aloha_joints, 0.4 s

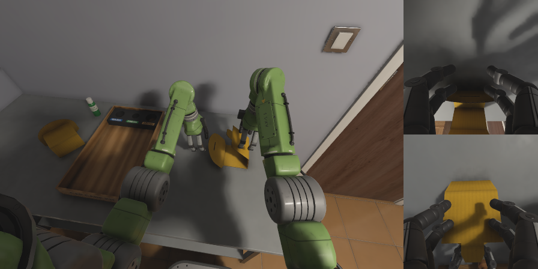R joints -10 13 74 27 122 150 -48, 577 -92 126, 0 6 -100, -100 4 0, 60, tips 18 -38 147, 18 38 147, -18 38 147, -18 -38 147. L joints -6 12 60 39 68 -139 -117, 582 81 65, -1 -25 -97, 100 -3 0, 48, tips 18 32 147, 18 -32 147, -18 -31 147, -18 31 147. Torso joints 635. Base. Camera 111 11 678, 64 9 -76, 14 -99 0
[-0.109, 0.204, 1.046, 0.676, 1.190, -2.427, -2.050, 0.38, 0.018, 0.032, 0.147, 0.018, -0.032, 0.147, -0.018, -0.031, 0.147, -0.018, 0.031, 0.147, -0.180, 0.233, 1.289, 0.474, 2.128, 2.617, -0.836, 0.48, 0.018, -0.038, 0.147, 0.018, 0.038, 0.147, -0.018, 0.038, 0.147, -0.018, -0.038, 0.147, 0.635, 0.000, 0.000, 0.000]

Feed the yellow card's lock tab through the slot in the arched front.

[-0.206, 0.297, 1.156, 0.554, 1.255, -2.599, -1.826, 0.44, 0.018, 0.036, 0.147, 0.018, -0.036, 0.147, -0.018, -0.036, 0.147, -0.018, 0.036, 0.146, -0.117, 0.192, 1.283, 0.527, 2.277, 2.579, -0.822, 0.48, 0.018, -0.038, 0.147, 0.018, 0.038, 0.147, -0.018, 0.038, 0.147, -0.018, -0.038, 0.147, 0.635, 0.000, 0.000, 0.000]
